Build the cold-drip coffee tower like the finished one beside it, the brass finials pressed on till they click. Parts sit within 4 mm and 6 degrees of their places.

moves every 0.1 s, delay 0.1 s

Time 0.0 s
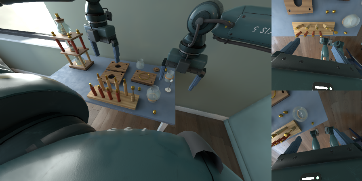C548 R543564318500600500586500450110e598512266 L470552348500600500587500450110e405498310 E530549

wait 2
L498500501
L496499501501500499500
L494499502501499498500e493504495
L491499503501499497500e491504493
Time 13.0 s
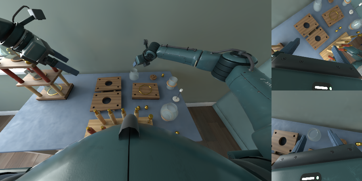C550 R505595397470574559590501544074e576544313 L438552329537586534567500426110e371537260 E497550

R477527512
R487523507
R496516504
R499509502500500500500e495501500
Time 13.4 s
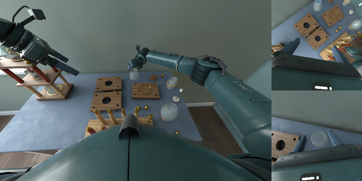C550 R498605401469575558589501545074e565550314 L438552329537586534567500426110e371537260 E497550

R500504500
hold
hold
R501500500
hold
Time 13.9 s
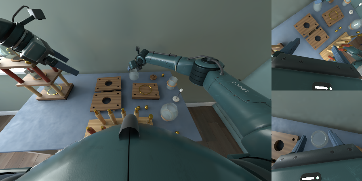C550 R498605401469576558589501545074e564549314 L438552329537586534567500426110e371537260 E497550

hold
R501512500
R502522499
R501519499
R500509500
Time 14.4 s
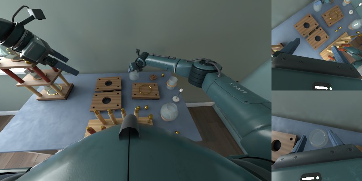C550 R498611401469576558589501545074e563552313 L438552329537586534567500426110e371537260 E497550

hold
R500501500
hold
hold
R500500500500500500476
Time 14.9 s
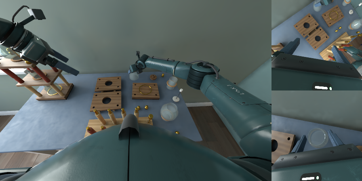C550 R498613401469576558589501545074e563553313 L438552329537586534567500426110e371537260 E497550

hold
hold
hold
hold
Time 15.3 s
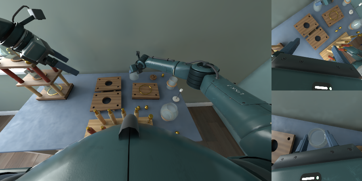C550 R498613401469576558589501545055e563553313 L438552329537586534567500426110e371537260 E497550

hold
R500496500
R500490500
R500482500
R500475500
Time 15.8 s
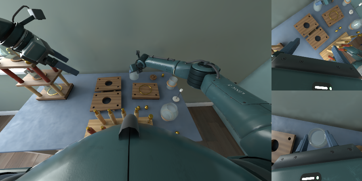C550 R498610401470576558589501545055e564551314 L438552329537586534567500426110e371537260 E497550

R502474497500499500500
R505478493500498500500
R510484485500496500500e526488498
R515487474500493500500e537490495
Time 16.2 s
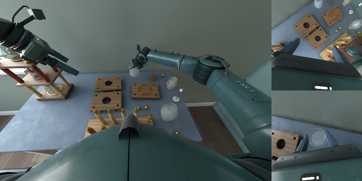C550 R500600398468576557588501547055e572546314 L438552329537586534567500426110e371537260 E497550

R520491464500491500500e546492490
R522495458500489500500e548493486
R523496454500489500500
R523498452500490500500
